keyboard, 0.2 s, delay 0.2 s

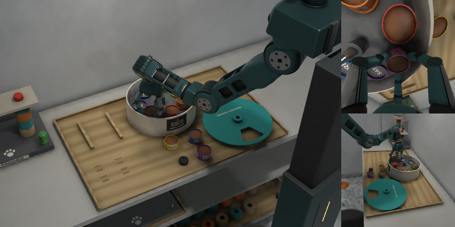R -69 1235 1396, -4 99 -11, -44 -12 -89, 50, tips 0 -33 152, 29 17 152, -29 17 152. Base. Camera 1333, 0 67 74, 100 0 0

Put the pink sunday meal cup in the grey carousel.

> d1 r14 s2 z6 thumb 0 -2 0 index 2 2 0 middle -2 1 0
